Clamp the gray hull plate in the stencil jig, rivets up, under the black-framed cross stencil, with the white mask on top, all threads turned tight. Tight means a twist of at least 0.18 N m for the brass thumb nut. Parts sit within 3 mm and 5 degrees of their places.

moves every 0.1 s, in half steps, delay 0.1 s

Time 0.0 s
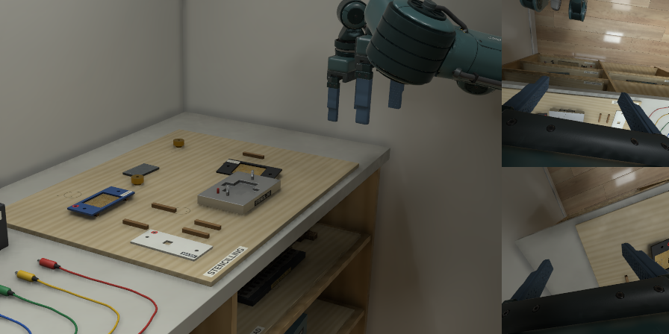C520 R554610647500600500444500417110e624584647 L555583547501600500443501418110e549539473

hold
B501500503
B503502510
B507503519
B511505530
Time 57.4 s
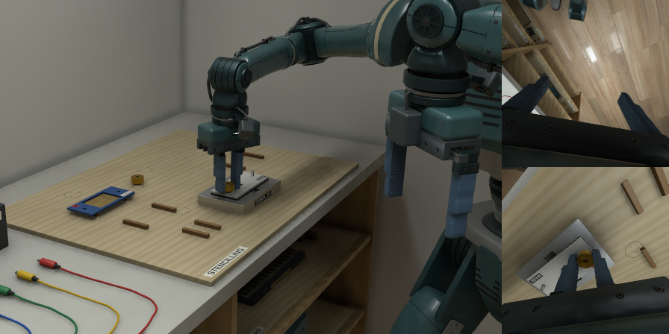C520 R493630581500600500416500446023e533571645 L550583445500600501538501407110e609539399

hold
hold
hold
R500498500500502502512
hold
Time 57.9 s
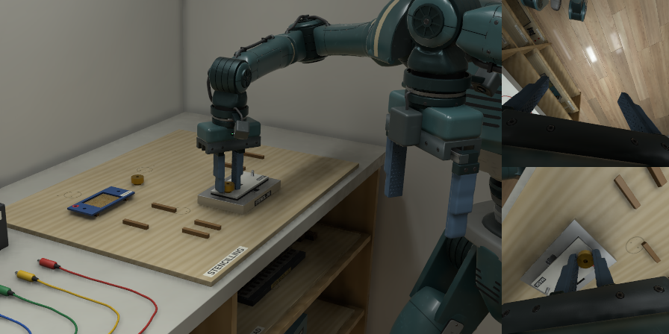C520 R493630581500600500414500450023e533569645 L550583445500600501538501407110e609539399

R502500500500502500500
hold
R500496500500496500500
R498476500500476500500
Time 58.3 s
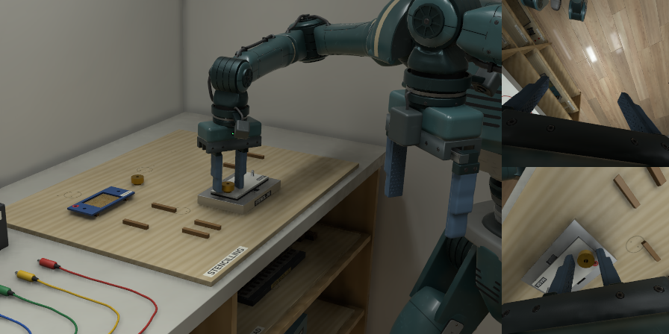C520 R493630581500600500413500450035e533569645 L550583445500600501538501407110e609539399

R496454502500450500500
R484454508500426500500
R468468516502412498504
R454486524502404498500
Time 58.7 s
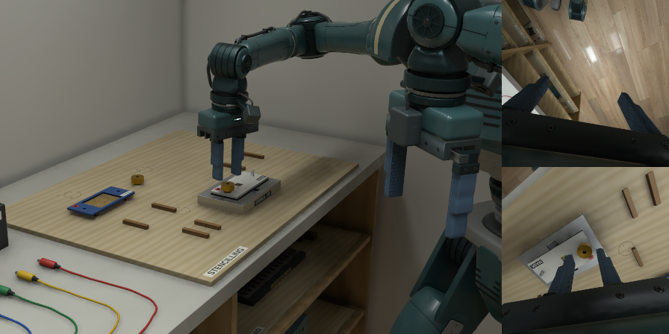C520 R491622582499600500440499420037e532568645 L551583445500600501538501407110e609539399

R446498526500400498500
R444504530500400500500
R444504530502400500500
R442504530502400500500
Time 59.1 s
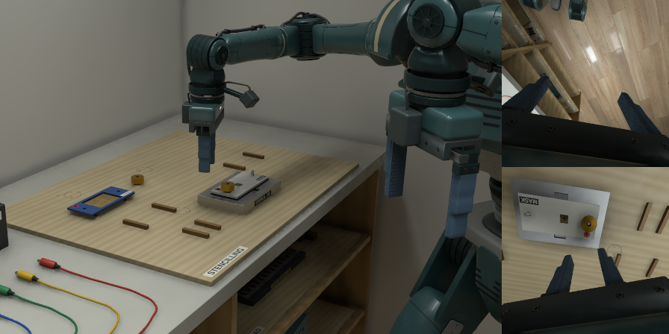C520 R480621588500600500506500400039e530569643 L550583445500600501538501407110e609539399

R442504528500402500500
R444504528500402500500
R444504530502400502500
R444506530502400502500
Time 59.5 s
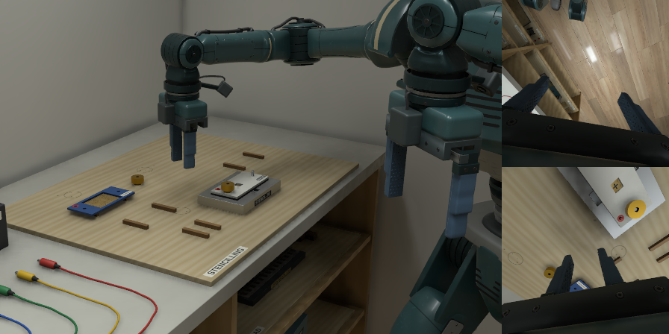C520 R468622594500600500570500428039e527572640 L550583445500600501538501407110e609539399

R444504530500400500500
R444504528500400500500
R444504528502400500500
R446506528502404500500
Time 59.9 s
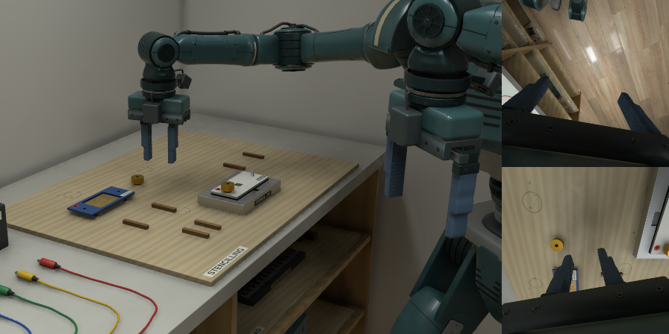C520 R456623600500600499600500492039e521574635 L550583445500600501538501407110e609539399

R450508526500412500500
R462514520500434502500
R476520512502458502500
R490516506502480502500
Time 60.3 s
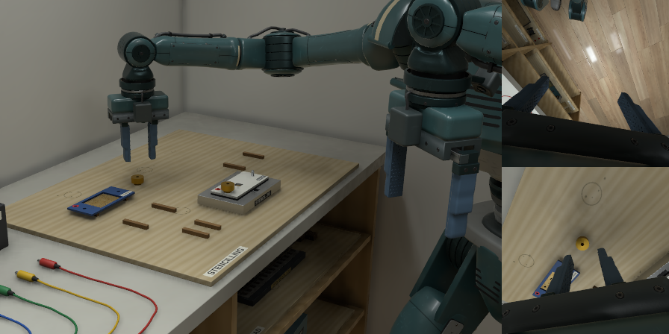C520 R447626605500600500589500546039e517575630 L550583445500600501538501407110e609539399

R496506500500492500500
R500500500
hold
hold
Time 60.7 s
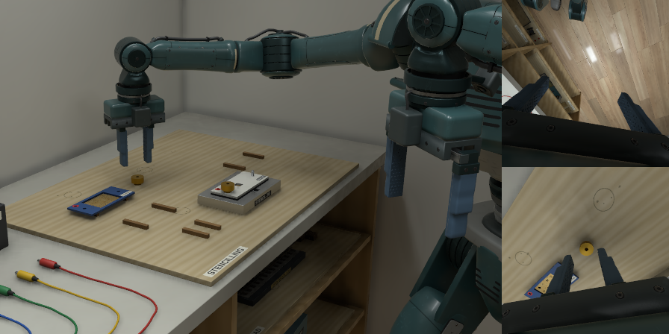C520 R446627605500600500586500551039e517575629 L550583445500600501538501407110e609539399

hold
hold
R500502500
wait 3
R500516500500498500500
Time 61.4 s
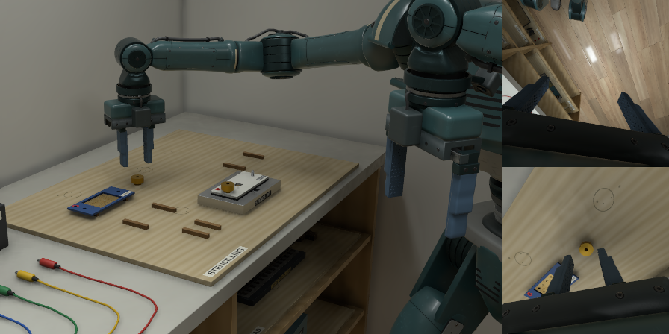C520 R446627605500600500586500551039e517576629 L550583445500600501538501407110e609539399

R502532500
R502542500500498500500
R502538500500498500500e502504500
R502530500
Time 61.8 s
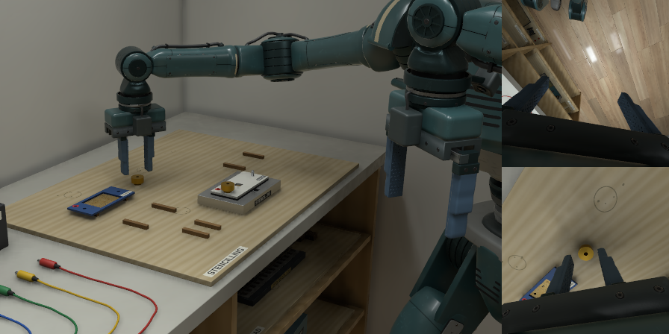C520 R446634605500600500585500552039e517577629 L550583445500600501538501407110e609539399

R500520502
hold
hold
hold
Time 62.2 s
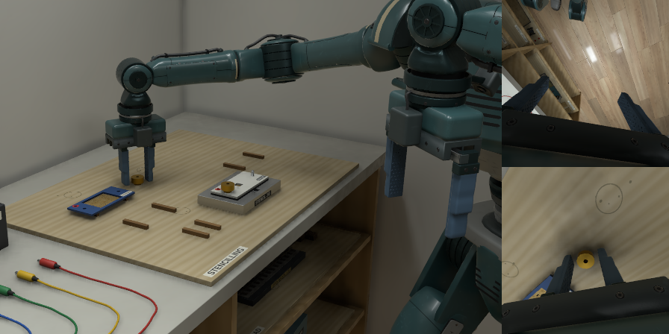C520 R446637605500600500585500552039e517578629 L550583445500600501538501407110e609539399

R500500500500500500477
hold
hold
hold
hold
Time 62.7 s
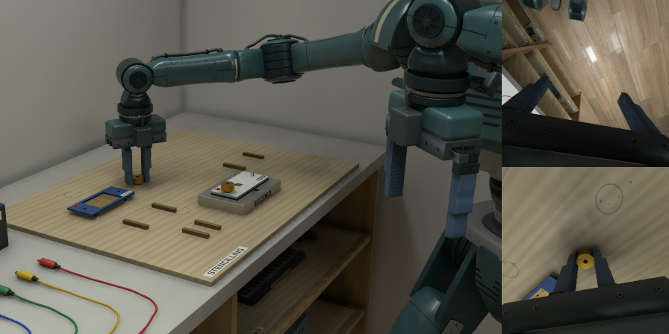C520 R446637605500600500585500552025e517578629 L550583445500600501538501407110e609539399

hold
hold
R500500500500500500490
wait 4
R500472498
R506442498500494500500
R536428498500474500500
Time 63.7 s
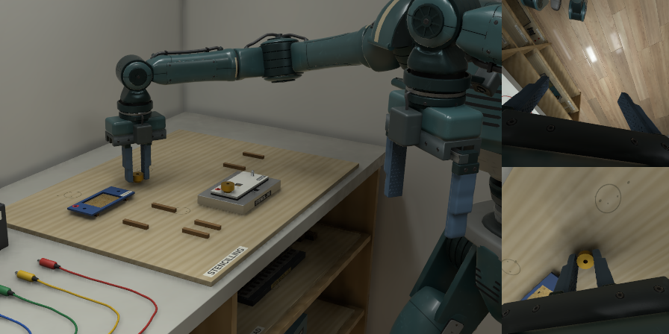C520 R446632605500600500584500554024e518576630 L550583445500600501538501407110e609539399

R570438498500448500500
R598462498500426500500
R612482495500416498500
R620494493500410498500
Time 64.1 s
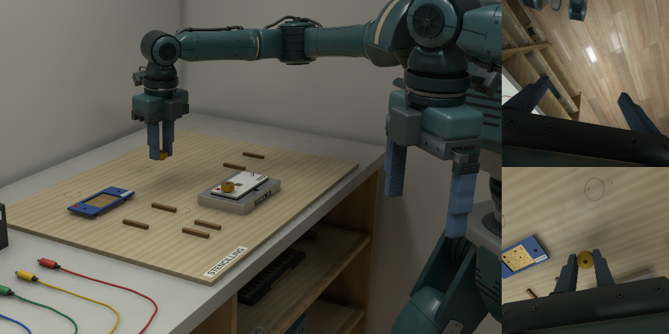C520 R465623605499600501551500586024e530568643 L550583445501600501538501407110e609539399

R620496493500408498500
R622496493500408498500
R620496495500410498500
R612500495500416498500
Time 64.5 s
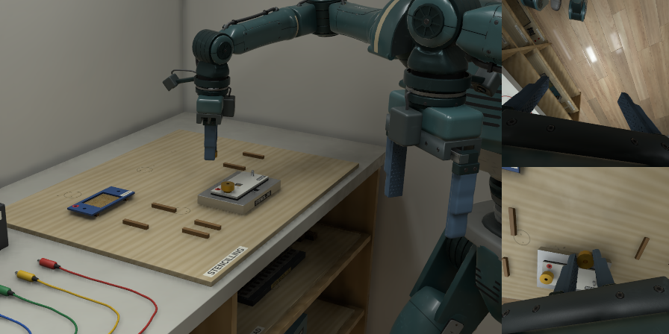C520 R490622604499600501488499599024e545552652 L550583445501600501538501407110e609539399

R598506496500426498500
R566518496498450498500
R532528498498476498500
R510522500500492498500
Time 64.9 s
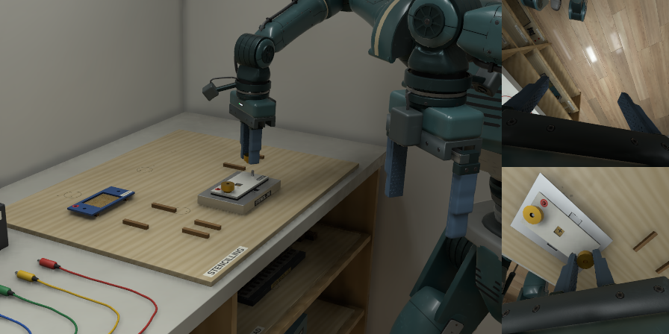C520 R504625603500600500452500588024e553543654 L551583445500600501538501407110e609539399

hold
hold
hold
R500502498498500500500
R500506498
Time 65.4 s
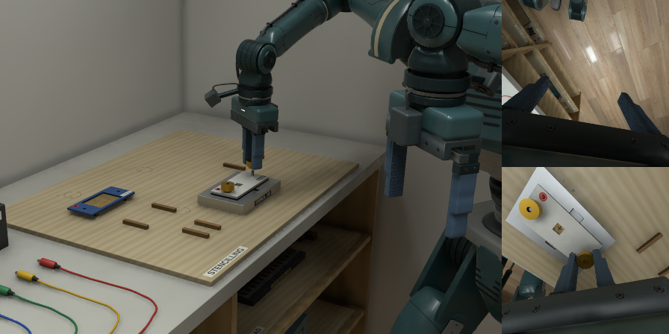C520 R504626603500600500452500588024e552543654 L550583445500600501538501407110e609539399

R500508500
R500508500
R500510500
R500510500
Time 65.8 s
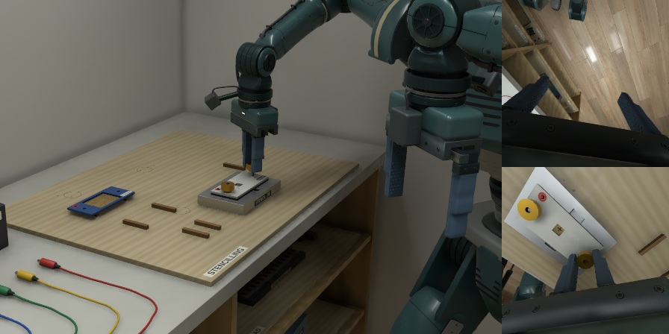C520 R504628603500600499452500588024e552544654 L550583445500600501538501407110e609539399

R500510500
R500508500
R500506500
hold
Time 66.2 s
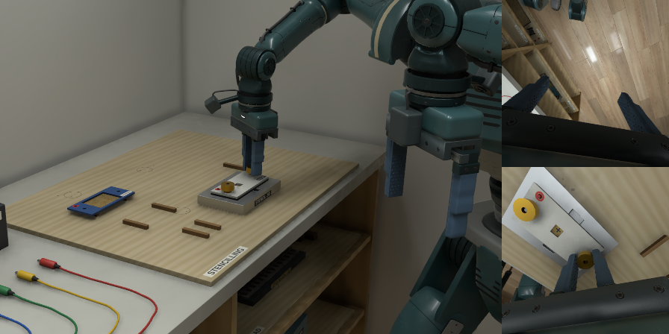C520 R504629603500600499452500588024e551544654 L551583445500600501538501407110e609539399

hold
R500504500500548500500e504508504
R500504500500596500500
R500504500498620500500
R502504498498622500500
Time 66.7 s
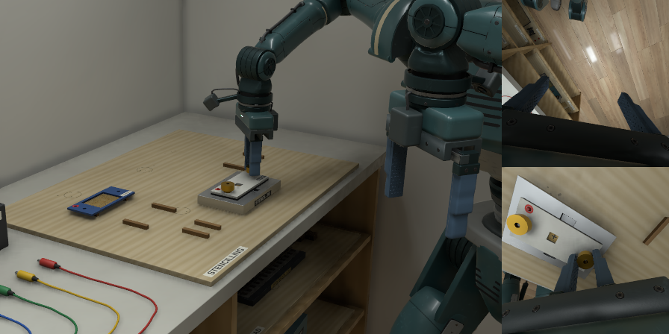C520 R504629603500600500492500600024e552545654 L551583445500600501538501407110e609539399

R502504498498624500500
R502504498498622498500
R500504498498622498500
R500504496498622500500
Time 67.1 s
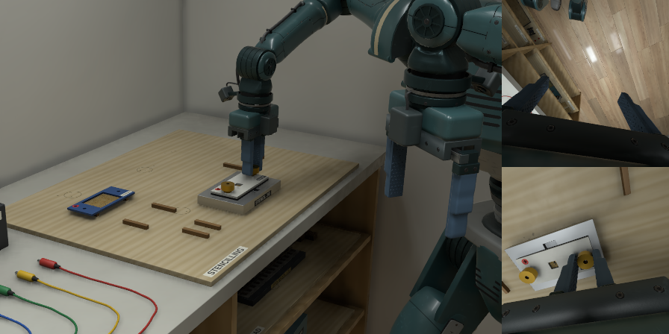C520 R504629603500600500572500570024e552545654 L551583445500600501538501407110e609539399

R500504496498622500500
R500504496498622500500
R500504498498622500500
R498504498498622500500e502508502
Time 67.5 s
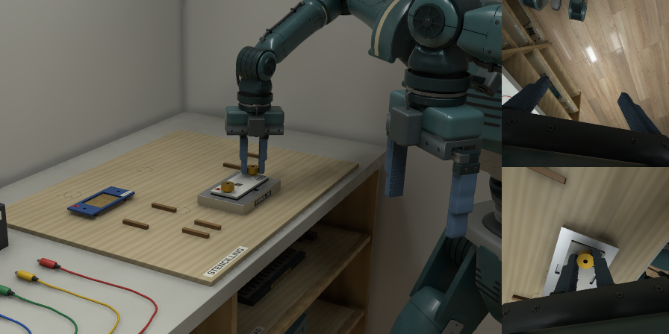C520 R505629603500600500600500490023e552545654 L551583445500600501538501407110e609539399

R498504498498622500500
R498502498498622500500
R498502498498622500500
R498502498498624500500
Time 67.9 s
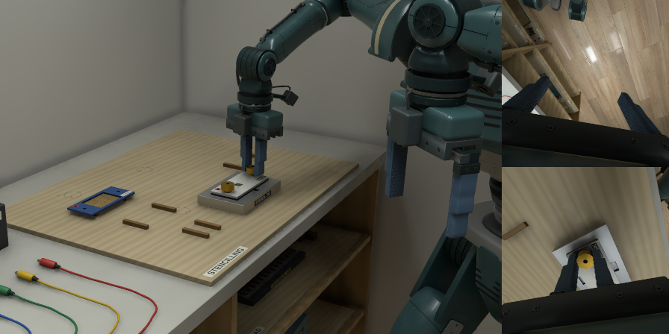C520 R505630603500600500557500418023e552546654 L551583445500600501538501407110e609539399

R498502498498624500500
R498502498498622500500
R498502498498622502500
R498502498498622502500
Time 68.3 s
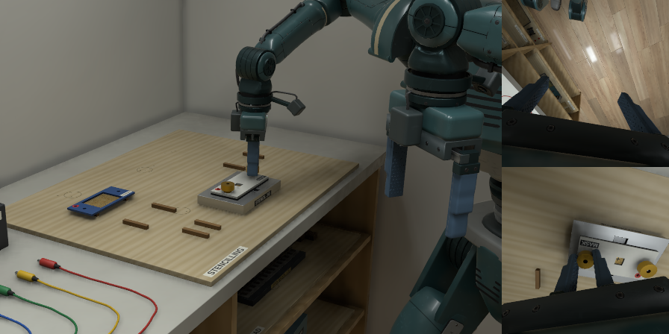C520 R505630603501600500473500404023e552546654 L551583445500600501538501407110e609539399

R498502498498622502500
R498502498498622500500
R498502498498624500500e504508504
R498502500498624502500
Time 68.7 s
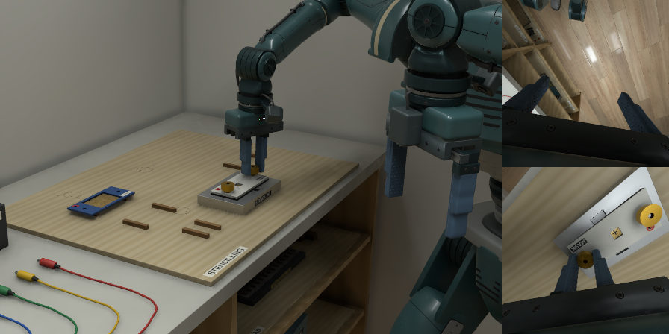C520 R505630603501600500409500458023e552546654 L551583445500600501538501407110e609539399

R498502500500622502500
R498502500500606500510
R498502500500522500509
R500502500500434502500
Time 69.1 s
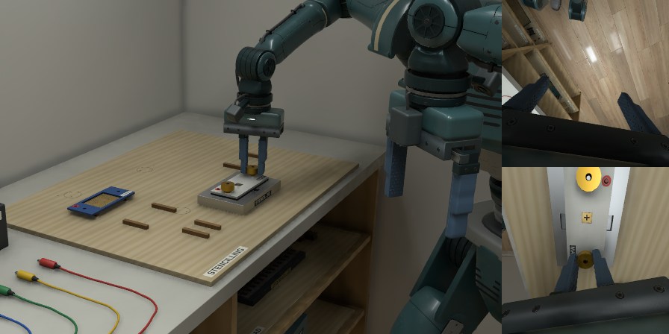C520 R505630603501600499406501533032e552547654 L550583445500600501538501407110e609539399

R500500500500386502500
R500500500500376500500
R500500500500376500500
R500500500500376500500
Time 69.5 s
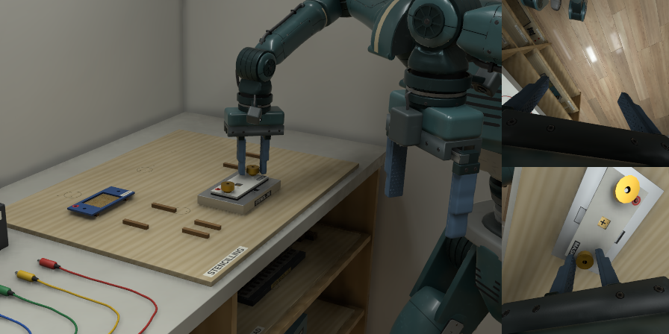C520 R505630603500600499410500456032e552546654 L551583445500600501538501407110e609539399

R500498500502376500500
R500500500502376500500
R500502500500376500500e500504500
R500500500500376500500
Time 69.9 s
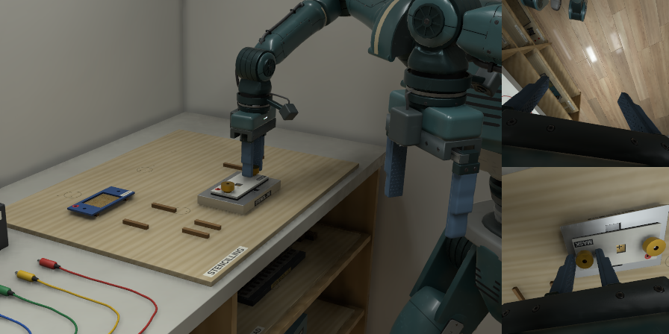C520 R505630603500600500478500402032e552546654 L550583445500600501538501407110e609539399

R500500500500376500500
R500500500500376500500
R500500500500376500500
R500500500500376500500
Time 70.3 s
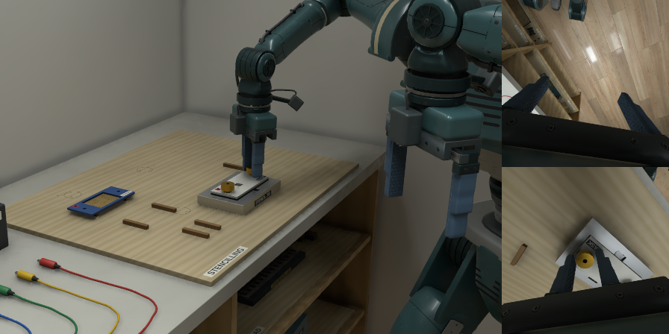C520 R504630603500600499562499421032e552545654 L550583445500600501538501407110e609539399

R500500500500376502500
R500500500500376502500
R500500500502376500500e498506500
R500500500502376500500
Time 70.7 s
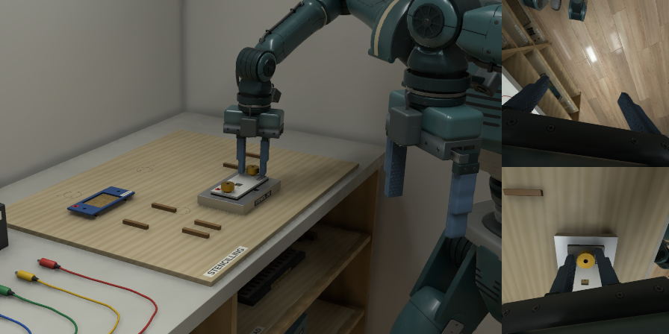C520 R505630603500600499600500499032e552545654 L550583445500600501538501407110e609539399

R500500500500376500500
R500500500500376500500
R500500500500374500500
R500500500500392500484
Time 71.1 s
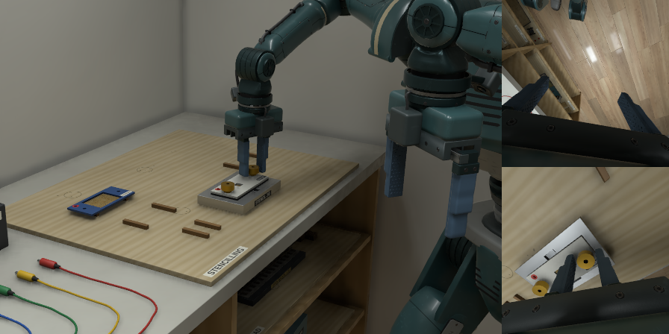C520 R504630603500600499563500577032e551545654 L550583445500600501538501407110e609539399

R500500500500474502500
R500500500500566502500
R500500498500614500500e502508502
R500500498498624500500
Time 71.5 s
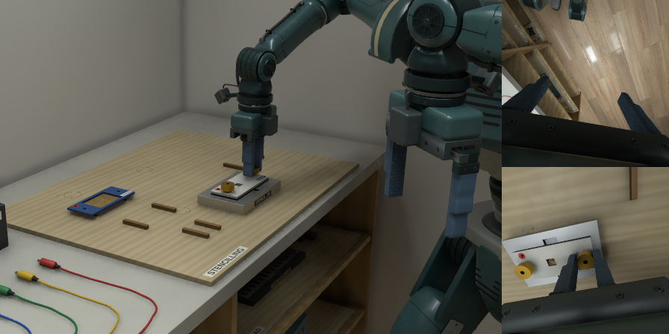C520 R505630603500600500563500577024e552545654 L551583445500600501538501407110e609539399

R500500498498626500500
R500500498498626500490
R500500498498624500500
R498500498498624500500
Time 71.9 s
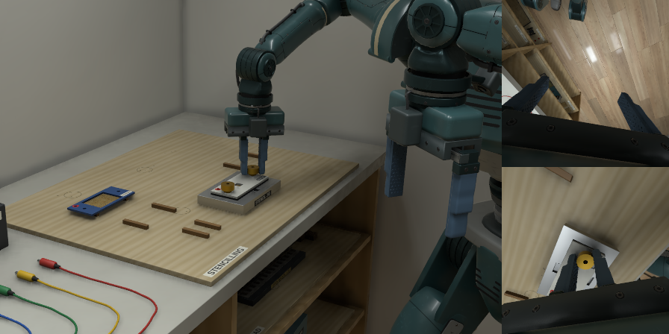C520 R505630603500600500600500498024e552545654 L551583445500600501538501407110e609539399

R498500496500624500500
R498500498500624500500
R498500498498624500500
R498500498498624500500
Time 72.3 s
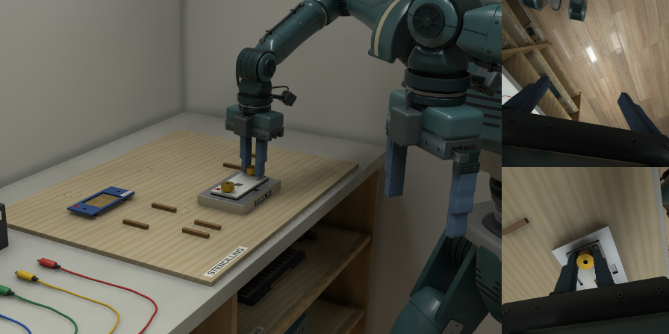C520 R505630603500600500570500429024e551545654 L551583445500600501538501407110e609539399

R498500498498626502500e504506502
R498500498498624502500
R498498498498624500500
R498498498498626500500
